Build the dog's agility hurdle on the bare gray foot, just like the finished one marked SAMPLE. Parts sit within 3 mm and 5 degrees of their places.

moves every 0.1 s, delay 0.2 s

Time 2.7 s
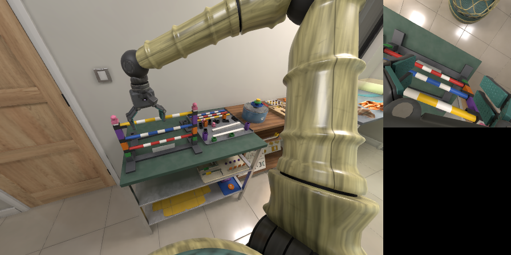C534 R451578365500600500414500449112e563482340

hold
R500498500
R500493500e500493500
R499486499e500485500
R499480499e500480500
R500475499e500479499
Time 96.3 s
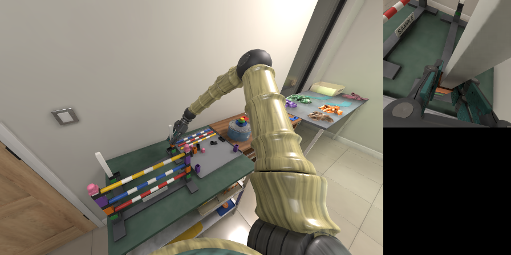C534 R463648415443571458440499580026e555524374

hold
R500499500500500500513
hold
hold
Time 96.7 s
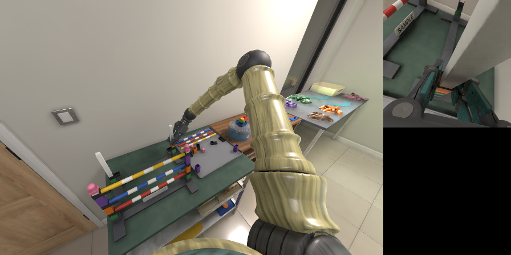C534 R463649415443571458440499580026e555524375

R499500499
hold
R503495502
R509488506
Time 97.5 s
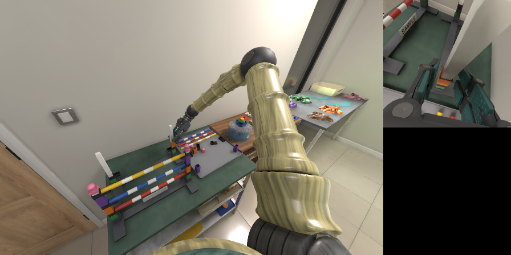C534 R468643419443571458440499580039e557522373

R537509509500502500500
R537527503499503500497
R537536500499503500500
R539536500500504500500
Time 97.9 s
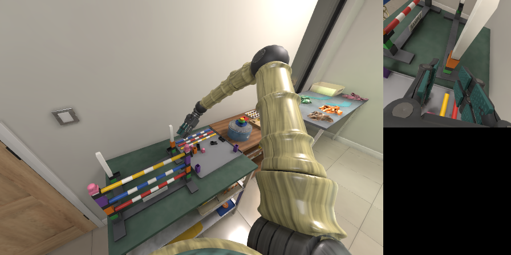C534 R481640424443571460442499581039e566521371

R536530501501504500500
R531525501500503500500
R522522501500502499500
R510519501
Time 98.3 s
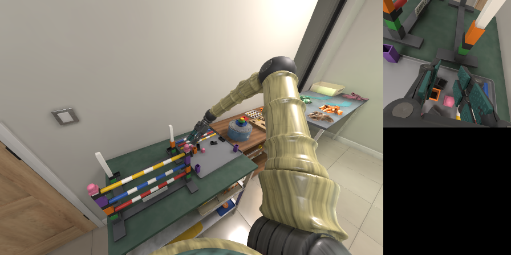C534 R499656425440571463447499585036e576529373

R502512500e503509503
hold
hold
hold
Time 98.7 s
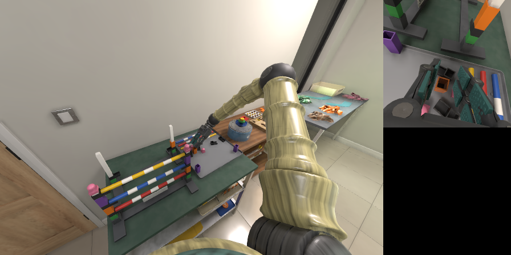C534 R504664425440571463448500585036e580535374

R499500499
R500506499500501500500
R501512499
R500517500500501500500
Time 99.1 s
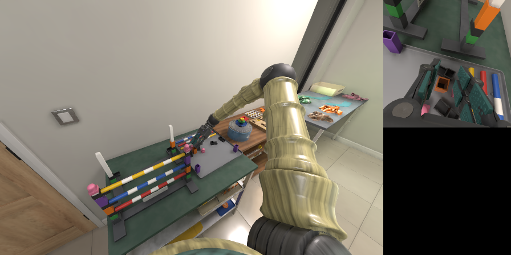C534 R504664425440571464448500585036e580535374

R499520500
R499516500
R500510499
R500504499
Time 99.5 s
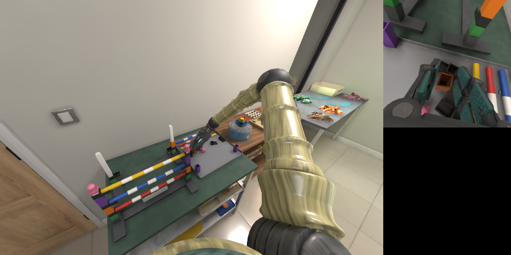C534 R504672425439571464449500586036e579540376

hold
hold
R499499499500500500485
hold
hold
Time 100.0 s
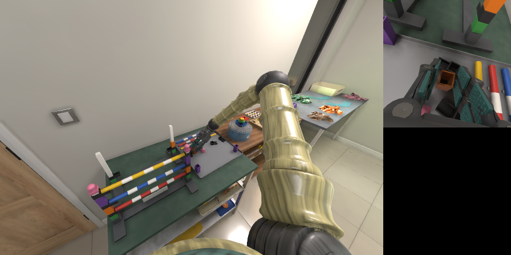C534 R504674425439571464449500586036e579542377

R500500500
hold
R500500499500500500492
hold
hold
